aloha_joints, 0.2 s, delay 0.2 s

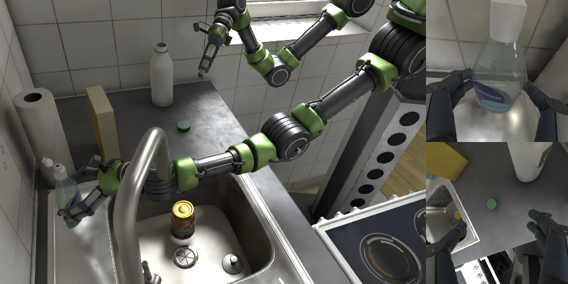R joints -20 36 111 45 -95 135, 600 78 1171, 32 32 -89, -3 -94 -35, 106, tips 0 -62 145, 12 61 147, -12 61 146. L joints 29 52 41 67 -54 31, 882 551 1060, 87 32 -37, 35 -94 1, 79, tips 0 49 146, 12 -47 147, -12 -47 147. Torso joints 621. Camera 567 1010 1675, -2 -75 -66, -100 -4 8
[0.509, 0.911, 0.718, 1.176, -0.939, 0.545, 0.63, 0.000, 0.049, 0.146, 0.012, -0.047, 0.147, -0.012, -0.047, 0.147, -0.347, 0.625, 1.940, 0.788, -1.659, 2.352, 0.84, 0.000, -0.062, 0.145, 0.012, 0.061, 0.147, -0.012, 0.061, 0.146, 0.621]

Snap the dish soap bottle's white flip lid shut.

[0.509, 0.910, 0.718, 1.176, -0.938, 0.545, 0.53, 0.000, 0.043, 0.146, 0.012, -0.040, 0.147, -0.012, -0.040, 0.147, -0.347, 0.625, 1.940, 0.788, -1.659, 2.352, 0.85, 0.000, -0.063, 0.145, 0.012, 0.062, 0.147, -0.012, 0.061, 0.146, 0.621]
